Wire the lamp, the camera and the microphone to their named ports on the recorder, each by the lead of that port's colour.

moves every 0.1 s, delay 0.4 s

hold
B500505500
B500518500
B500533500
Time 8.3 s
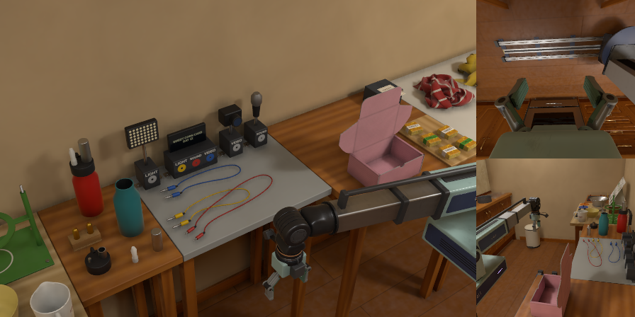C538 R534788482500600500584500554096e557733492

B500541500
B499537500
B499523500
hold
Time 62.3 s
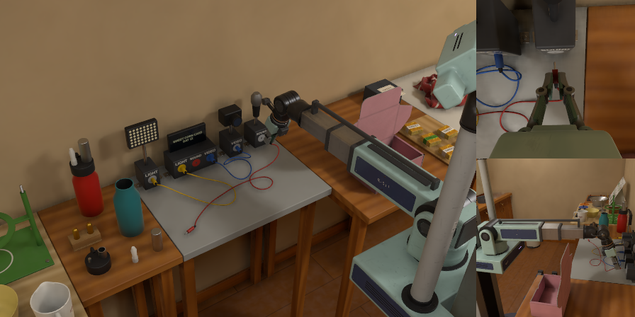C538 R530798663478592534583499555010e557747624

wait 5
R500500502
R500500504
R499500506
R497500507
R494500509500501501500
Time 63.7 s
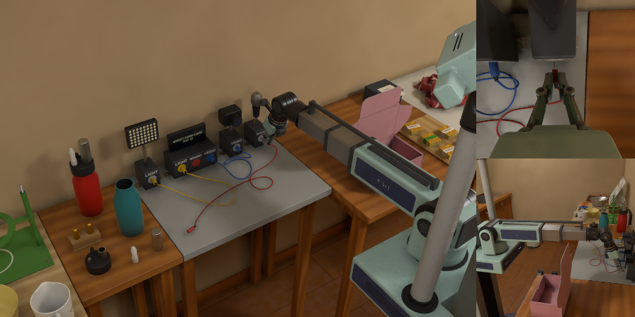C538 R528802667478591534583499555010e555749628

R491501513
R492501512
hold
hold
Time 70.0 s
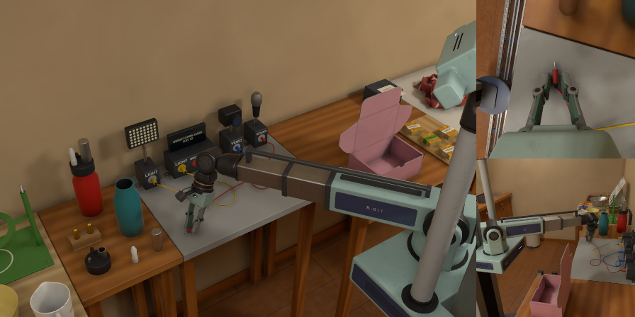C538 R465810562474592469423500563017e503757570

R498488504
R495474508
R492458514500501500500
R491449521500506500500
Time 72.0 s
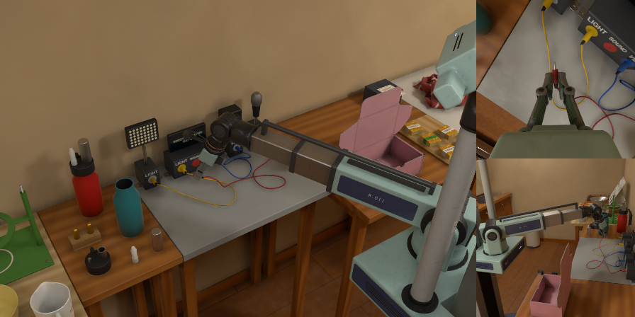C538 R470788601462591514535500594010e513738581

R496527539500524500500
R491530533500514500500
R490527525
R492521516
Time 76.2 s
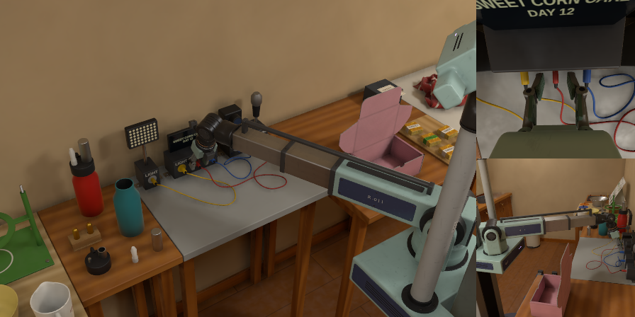C538 R466802631478591534584500555042e500750599

R525447460
R527446456
R524456462
R518467472
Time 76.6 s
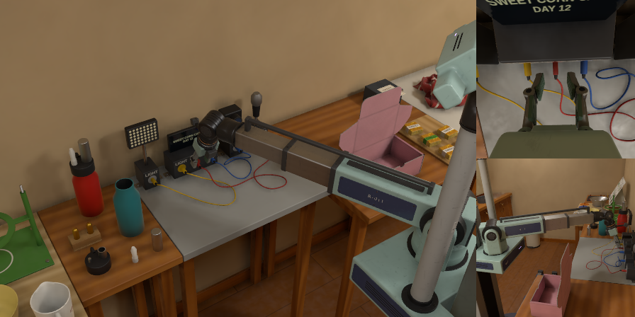C538 R468797628478591534584500555042e502746596

R511481483
hold
hold
hold
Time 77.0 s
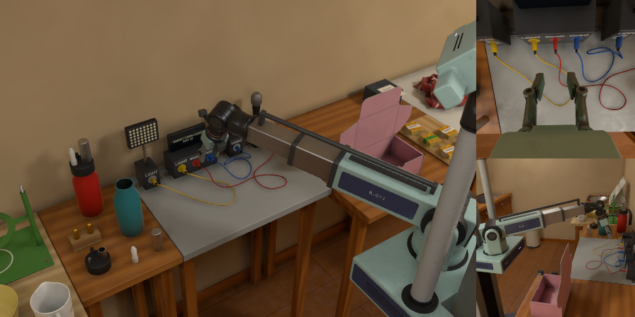C538 R477779614478591534584500555042e511731584

hold
hold
hold
hold
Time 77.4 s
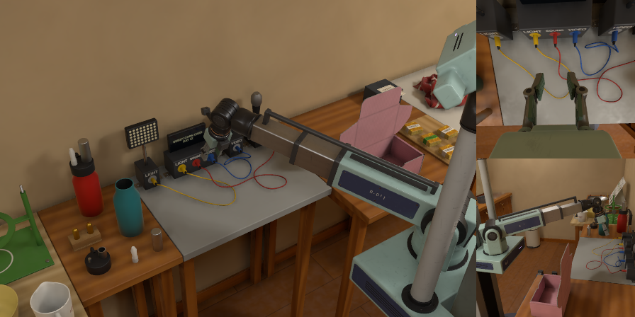C538 R479775611478591534584500555042e514727580

hold
hold
hold
hold
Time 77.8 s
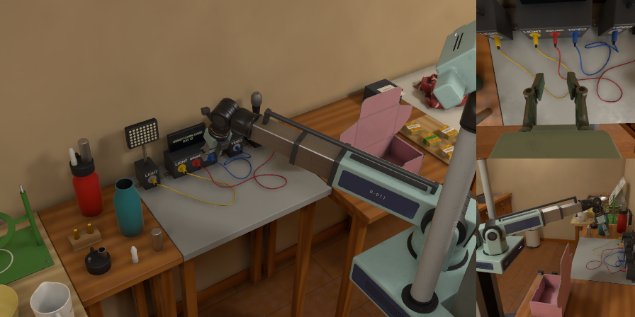C538 R479775611478591534584500555042e514727580

hold
hold
hold
hold
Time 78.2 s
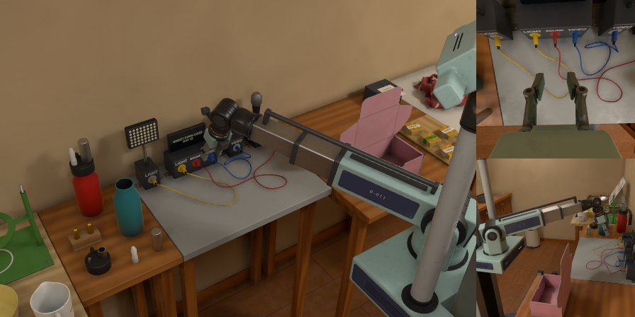C538 R479775611478591534584500555042e514727580

done
